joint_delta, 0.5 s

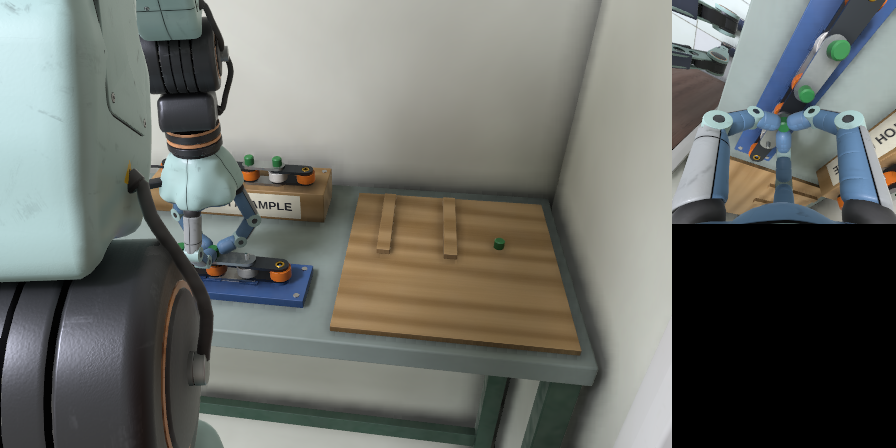R joints -13 22 126 -3 26 16, 362 87 895, 0 0 -100, 100 0 0, 10, tips 0 -13 132, 11 6 132, -11 6 132. Torso joints 285. Base. Camera -169 -153 1326, 81 13 -57, 15 -99 -1

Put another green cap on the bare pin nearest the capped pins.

R501499501500500499511t500494500i506503500m495503500 B500500500
